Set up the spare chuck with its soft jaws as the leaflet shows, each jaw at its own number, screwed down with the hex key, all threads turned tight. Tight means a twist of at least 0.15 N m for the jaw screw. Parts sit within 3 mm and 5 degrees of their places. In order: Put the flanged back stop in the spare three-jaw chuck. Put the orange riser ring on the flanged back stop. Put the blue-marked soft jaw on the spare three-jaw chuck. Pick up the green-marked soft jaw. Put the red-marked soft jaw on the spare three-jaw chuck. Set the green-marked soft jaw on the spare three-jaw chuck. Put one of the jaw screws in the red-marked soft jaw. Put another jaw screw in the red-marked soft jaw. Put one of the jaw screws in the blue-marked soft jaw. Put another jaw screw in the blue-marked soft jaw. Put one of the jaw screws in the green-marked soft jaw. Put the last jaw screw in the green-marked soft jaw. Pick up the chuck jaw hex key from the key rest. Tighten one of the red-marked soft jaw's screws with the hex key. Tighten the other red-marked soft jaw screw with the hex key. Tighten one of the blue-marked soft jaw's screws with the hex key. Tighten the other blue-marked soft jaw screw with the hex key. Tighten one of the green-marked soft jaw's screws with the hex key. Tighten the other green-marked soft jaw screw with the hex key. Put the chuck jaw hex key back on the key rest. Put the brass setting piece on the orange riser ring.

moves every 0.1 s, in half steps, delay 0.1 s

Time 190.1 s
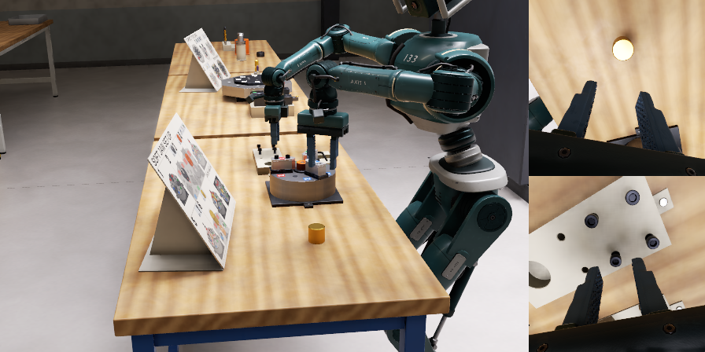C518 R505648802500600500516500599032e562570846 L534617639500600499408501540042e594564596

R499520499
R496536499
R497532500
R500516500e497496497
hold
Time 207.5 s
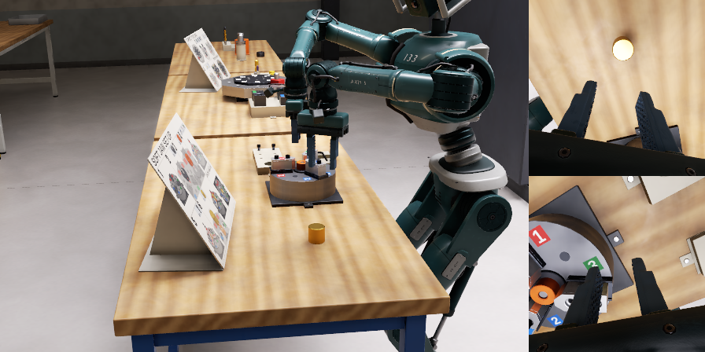C518 R520633756500600499515501599032e544556824 L534617640500600499408501540042e595564596

R470516610e550520573
R471516612e551524566
R472516610e551524557
R471516609e549524550
R470516610
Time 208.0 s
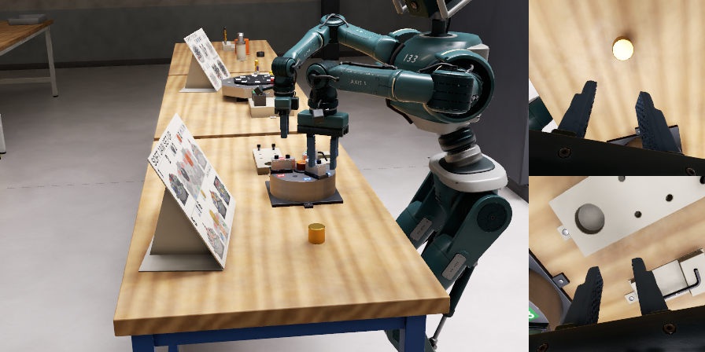C518 R511637789500600499515501599032e559562842 L534617639500600499408501540042e595564596

R471516609501500499500e543534539
R472520607
R473526600
R483536566
R493544529
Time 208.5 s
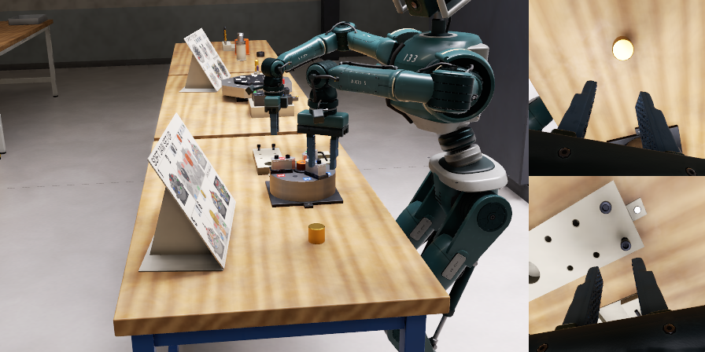C518 R505645813501600499515501599032e567569850 L534617640500600499408501540042e595564596

R497530506
R500510500
hold
hold
hold
R497520500500500500492
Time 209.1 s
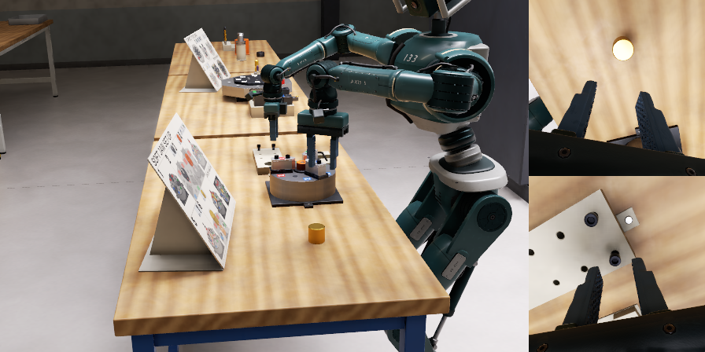C518 R504648813500600500515500599032e567570849 L534617640500600499408501540042e594564596

R496538499
R496532499
R499516499
hold
hold
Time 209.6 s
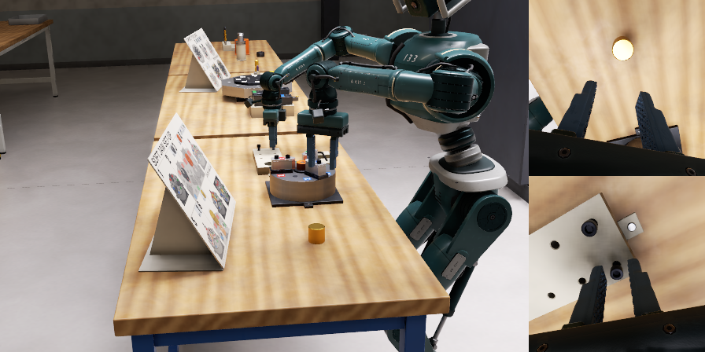C518 R504654813500600500515500599024e565572848 L534617640500600499408501540042e594564596

hold
R500500500500500500476
hold
hold
hold
hold
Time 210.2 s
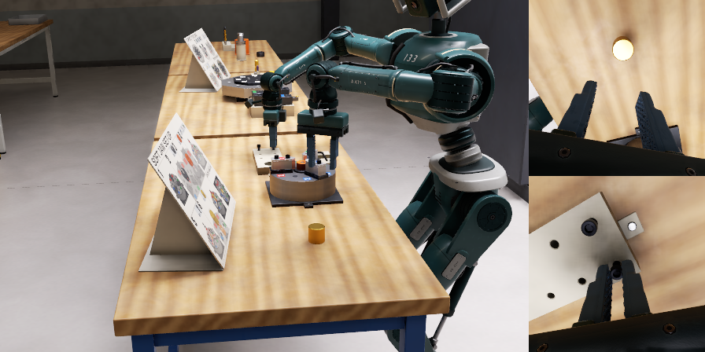C518 R504654813500600500515500599012e565572848 L534617640500600499408501540042e594564596

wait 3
R500462500
R500426497
R507416477
R518428454e506472500
R528446425
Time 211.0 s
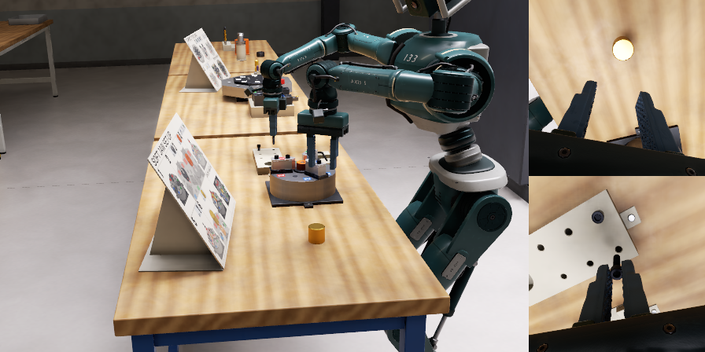C518 R505639810500600499515501599012e567567849 L534617640500600499408501540042e594564596

R537462403
R539470395
R539470395
R540470393e460468464
R540470393e455464454
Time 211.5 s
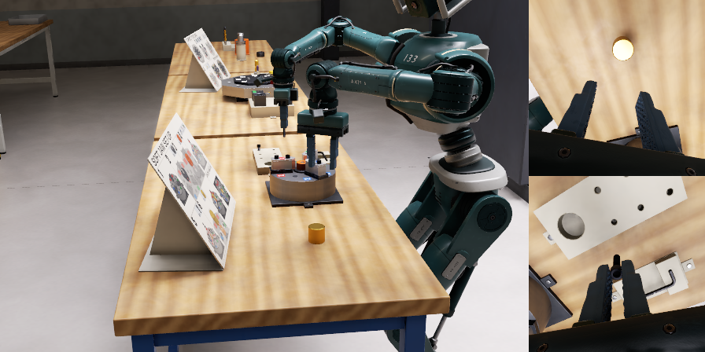C518 R517628780500600500515500599012e558561842 L534617640500600499408501540042e594564596

R540470393e454466447
R539470395e453466438
R539470395499500501500e454466431
R539472395e457466425
R539478398e460470420
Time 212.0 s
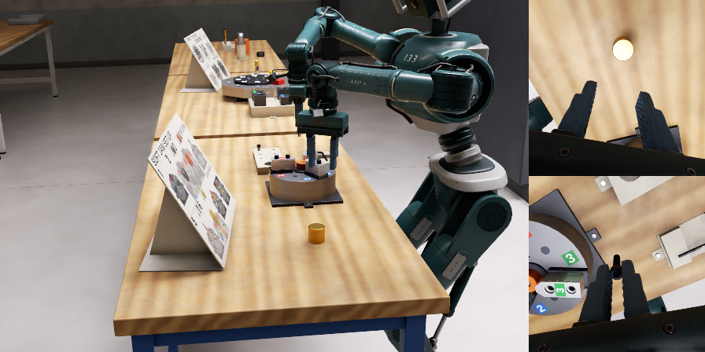C518 R527621754500600500515500599012e545551823 L534617640500600499408501540042e594564596

R534492409e465478422
R522520444
R509540478
R500532497
R500512500
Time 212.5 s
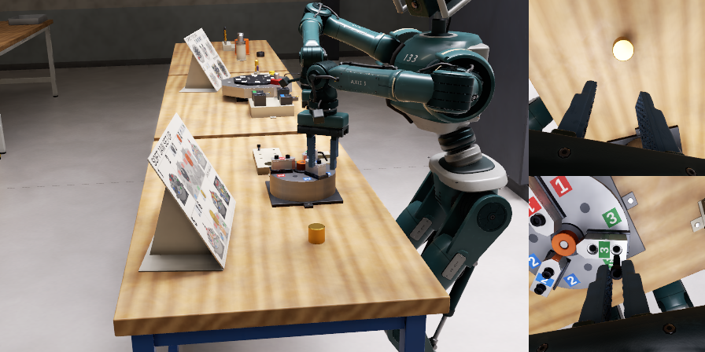C518 R533625738500600500515500599012e539550811 L534617640500600499408501540042e594564596

hold
hold
R499500501
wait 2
R499504501
R497508500
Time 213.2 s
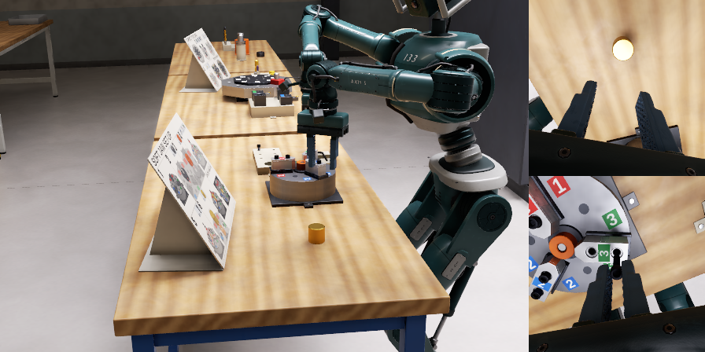C518 R533626738500600500515500599012e539551811 L534617639500600499408501540042e594564596

R497512500
R500512500
R500510500
R500510500
R500512500
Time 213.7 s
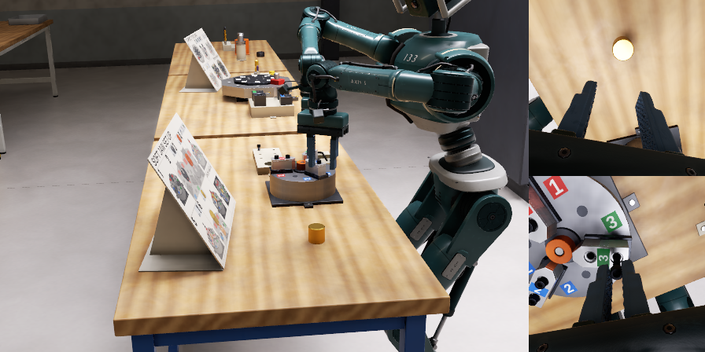C518 R533628738500600500515500599012e538552811 L534617639500600499408501540042e594564596

R500512500
R500512500
R500512500
R500510500
R500510500
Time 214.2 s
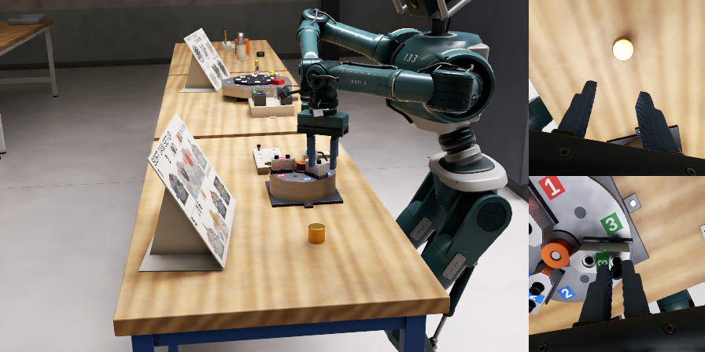C518 R533632738500600499515500599012e538554810 L534617639500600499408501540042e594564596

R500510500
R500512500
R500512500
R500512500
R501510501
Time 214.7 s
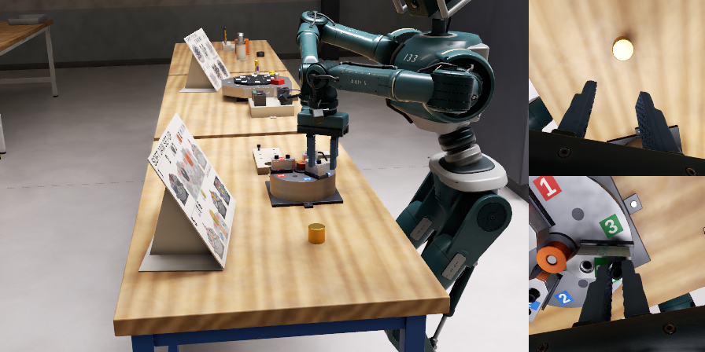C518 R533635738500600499515501599012e537555810 L534617640500600499408501540042e594564596

R501510501
R500506500
R500500500
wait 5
R500500500500500500512
hold
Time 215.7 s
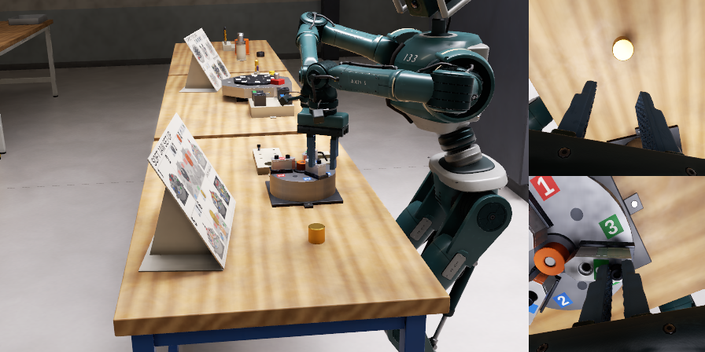C518 R533636738500600499515501599014e537556810 L534617640500600499408501540042e594564596

hold
hold
hold
hold
R494466513500500500508
R484440529
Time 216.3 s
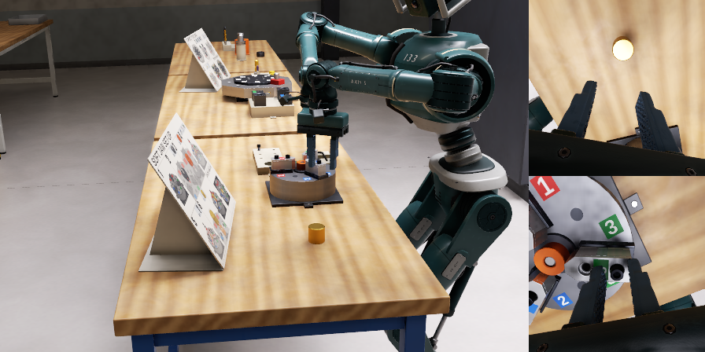C518 R532633739500600499515501599030e538555811 L534617639500600499408501540042e595564596

R467462562
R450502593
R441520606500502497500
R442522605
R444522606e542522560
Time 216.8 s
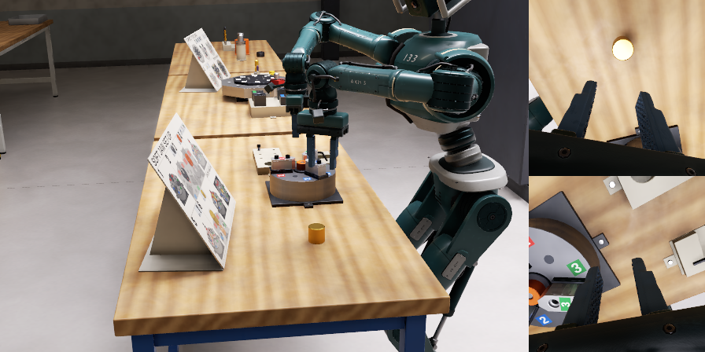C518 R518632766501600499516501599032e548559831 L534617640500600499408501540042e594564596

R443522607e539518549
R442522605e533518538
R444522606
R442520605
R442522605
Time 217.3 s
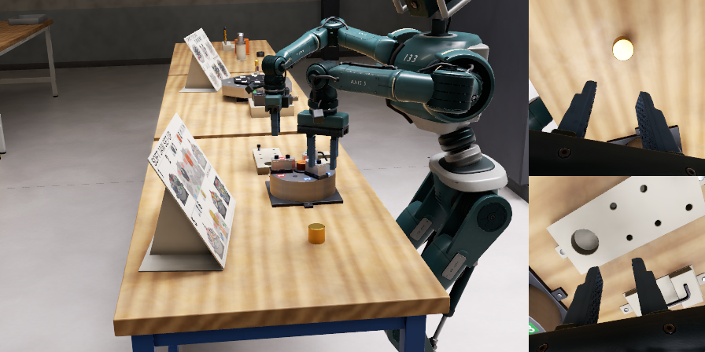C518 R502637795501600499516501599032e557564842 L534617640500600499408501540042e595564596

R442526605
R446528597
R466538564
R484546529503500500500
R493532507
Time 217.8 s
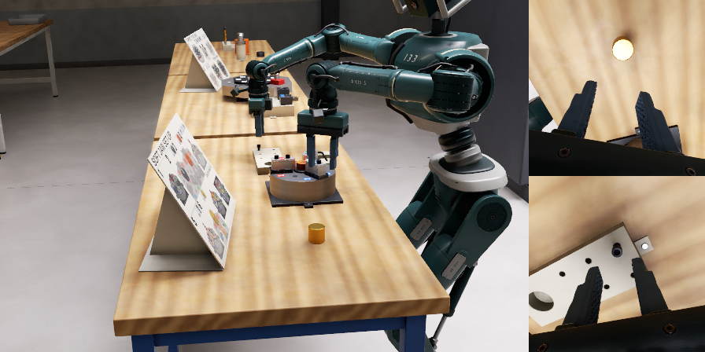C518 R492647812501600499516500599032e557570843 L534617640500600499408501540042e595564596

hold
R500500497
hold
hold
hold
R499520499499500501492
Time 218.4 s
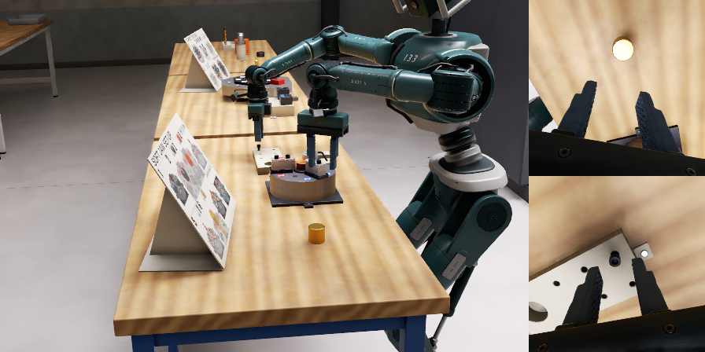C518 R492648812501600500516500599032e557570842 L534617640500600499408501540042e594564596

R494538497e493506493
R496534499
R499516499
hold
hold
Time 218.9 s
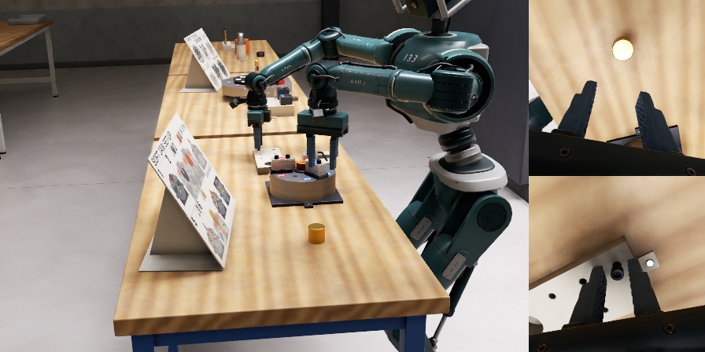C518 R491654812500600499516501599024e555572841 L534617639500600499408501540042e594564596

R500500500
hold
R500500500500500500476
hold
hold
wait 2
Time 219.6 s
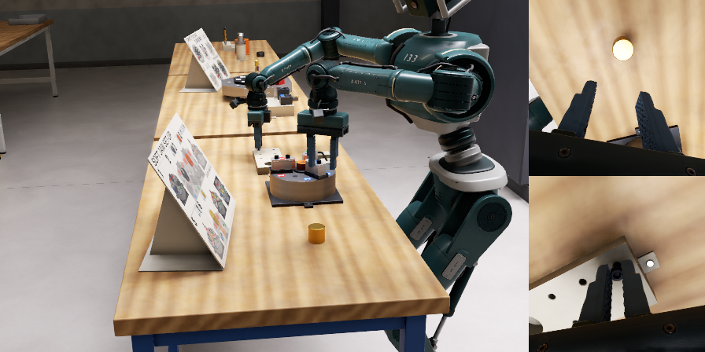C518 R491654812500600499516501599012e555572841 L534617640500600499408501540042e594564596

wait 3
R500460500
R503422494
R514414470
R527428444
R539448416
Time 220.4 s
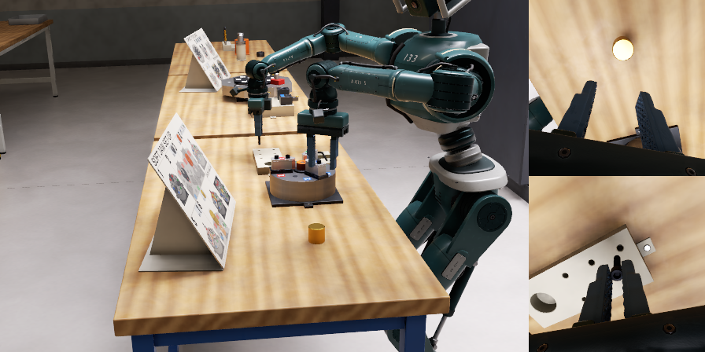C518 R493639807500600499516501599012e558566843 L534617640500600499408501540042e594564596

R546464396e488472484
R552470387
R552470387
R553472389
R550472389
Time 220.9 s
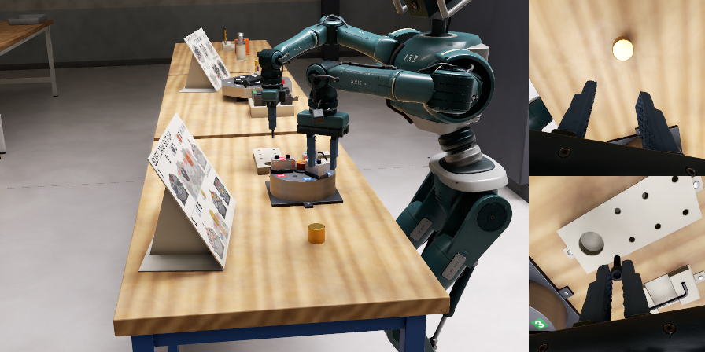C518 R508628776500600500516500599012e552559836 L534617640500600499408501540042e594564596

R550470389e464466445
R550470389e462462435
R552470387e463466428
R552472387e465468422
R550478392499500501500
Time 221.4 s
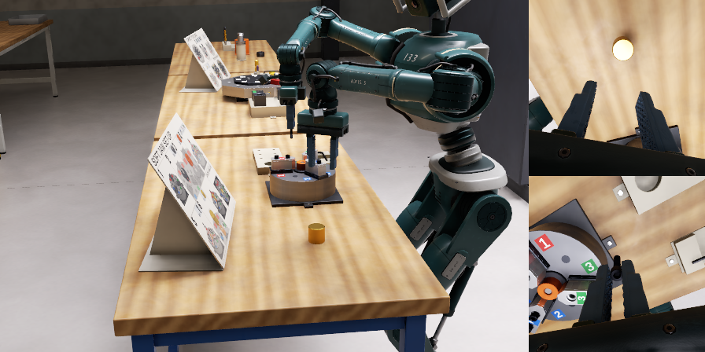C518 R523620745501600500516500599012e542550817 L534617640500600499408501540042e594564596

R547488402
R530518438
R512544475
R501536496
hold
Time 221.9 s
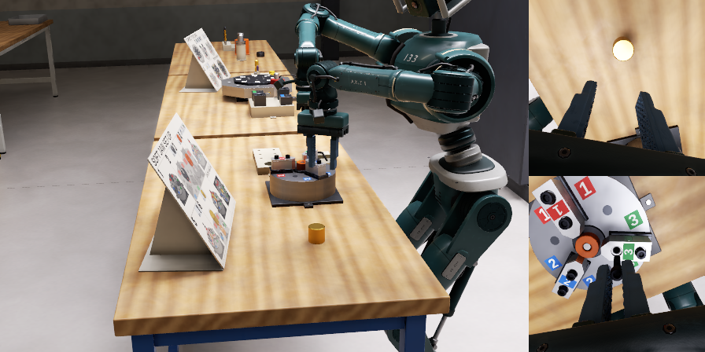C518 R530625731500600499516501599012e537550804 L534617640500600499408501540042e594564596

hold
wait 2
R499502501
R499504501
R497508500
R497510500
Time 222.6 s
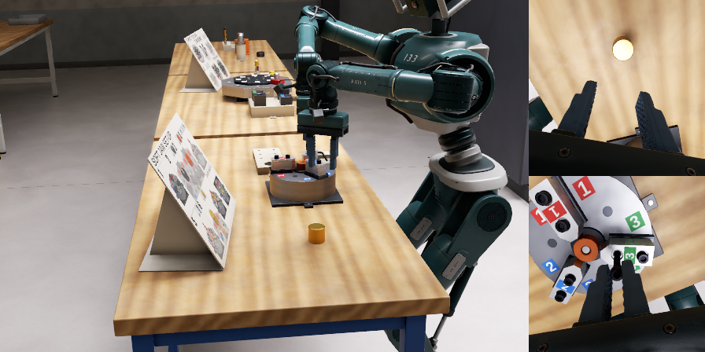C518 R529626731500600499516501599012e536551804 L534617640500600499408501540042e594564596

R500512500
R500512500
R500512500
R500510500
R500510500
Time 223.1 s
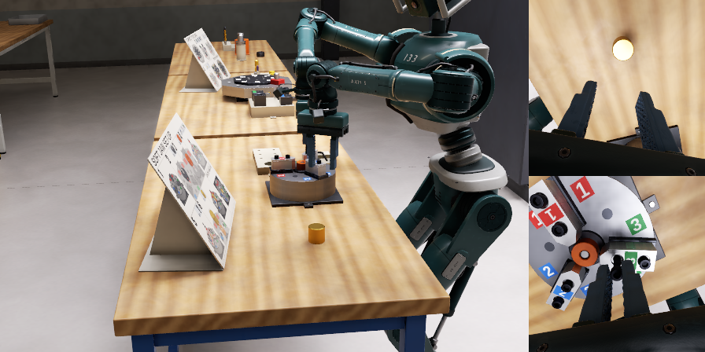C518 R529629731500600499516501599012e536552803 L534617639500600499408501540042e594564596

R500512500
R501512501
R501510501
R500510500
R500512500
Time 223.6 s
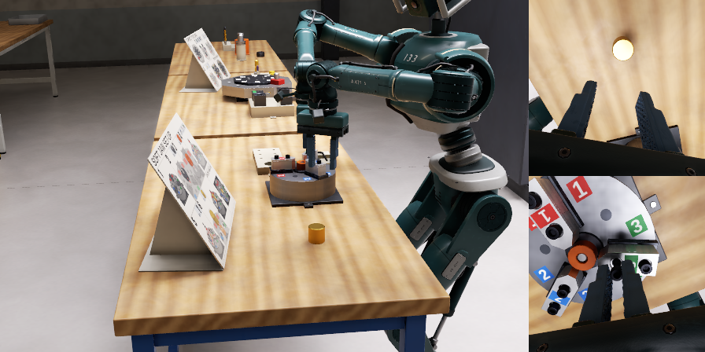C518 R529632731500600499516501599012e535554803 L534617640500600499408501540042e594564596

R500512500
R501510499
R501510499
R500510500
R500510500
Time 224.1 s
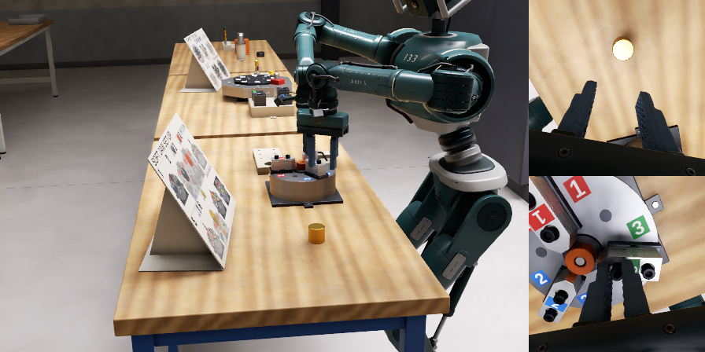C518 R529635731500600499516501599012e534555803 L534617639500600499408501540042e594564596

R500506500
R500500500
hold
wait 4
R500500500500500500512
R499500501
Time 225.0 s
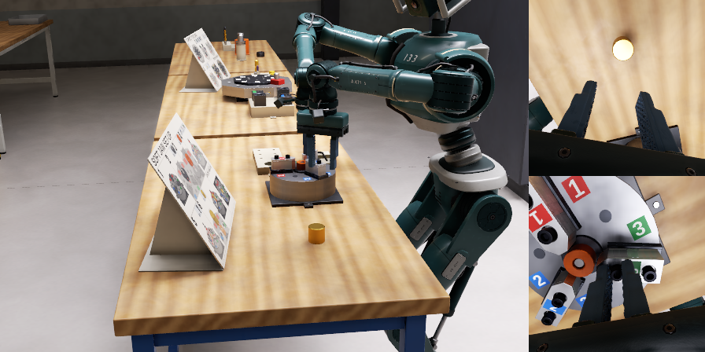C518 R529636731500600499516501599014e534556802 L534617640500600499408501540042e594564596

hold
hold
hold
hold
R503468511501506499520
R508442527501514499500
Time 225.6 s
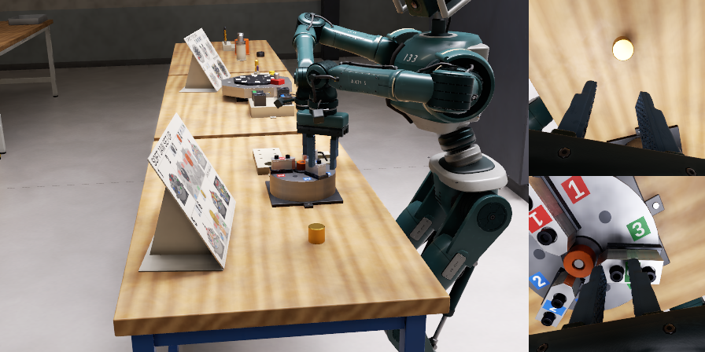C518 R529633732501600499517501598025e535555804 L534617639500600499408501540042e595564596

R517462567503536500500
R526502599500556500500
R528524612500564500500
R531528612501566499500
R532528610501566499500e570520599
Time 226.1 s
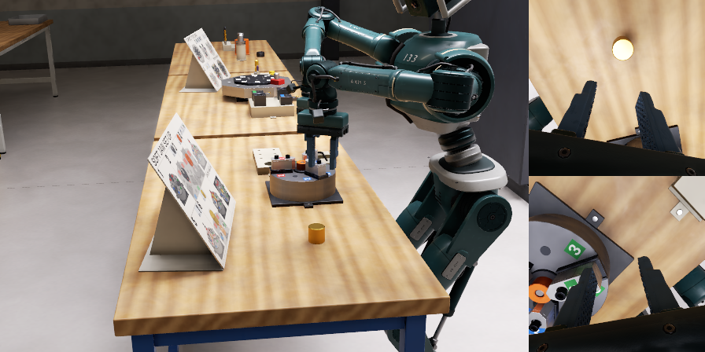C518 R536633760500600499567500575044e547554828 L534617639500600499408501540042e594564596

R532528613501564499500e584532601
R531528612501564499500e595558600
R531528612501564499500e610576593
R531532612501566499500e624578578
R529536602501564499500e622570560
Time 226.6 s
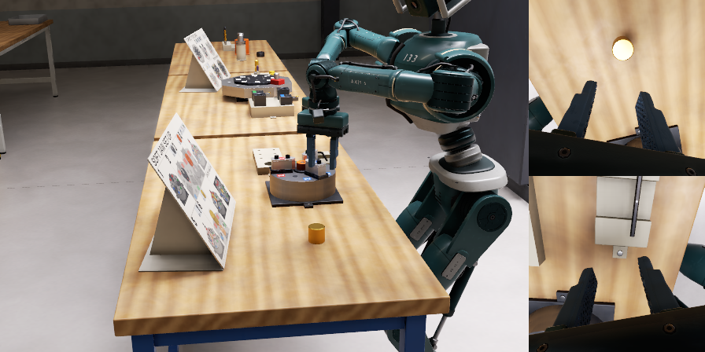C518 R544641790501600498597500522044e576570854 L534617640500600499408501540042e595564596

R519544569501540499500e578546530
R507548534e526520507
R499532510503500500500
R500510503503500500500
hold
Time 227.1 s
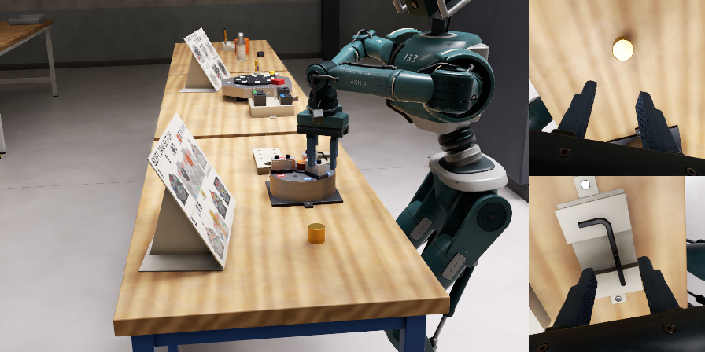C518 R546649796501600499599499511044e586576858 L534617639500600499408501540042e595564596

R500500500
hold
hold
R500526492500500500480
R499552483
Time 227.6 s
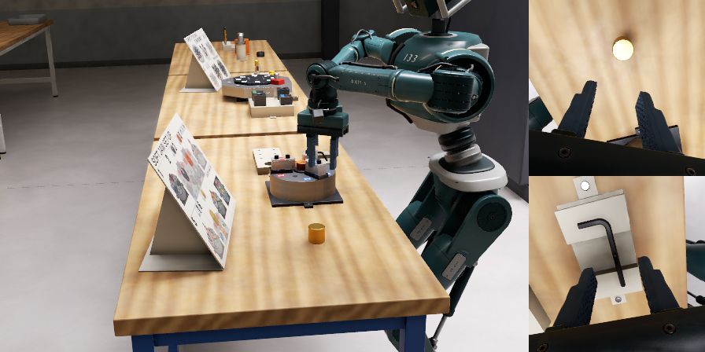C518 R546652795501600499599499511044e584576857 L534617640500600499408501540042e594564596

R498552485
R498538493
R500522500
R500512500
R500506500
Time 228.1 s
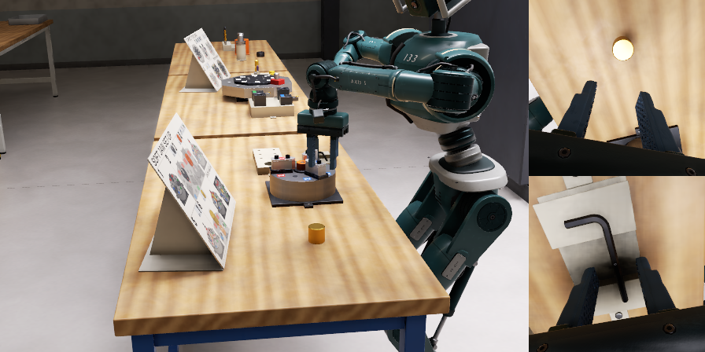C518 R546660794501600499599499511031e579577855 L534617640500600499408501540042e594564596

hold
hold
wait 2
R500500500500500500476
hold
hold
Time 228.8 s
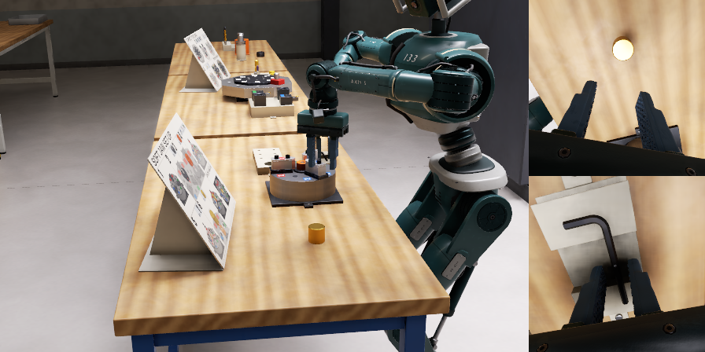C518 R546660794501600499599499511015e578577855 L534617640500600499408501540042e594564596

hold
hold
hold
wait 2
R495464493501496501500 L473490551509530514492
R489430485503486503500 L445480599517558526500
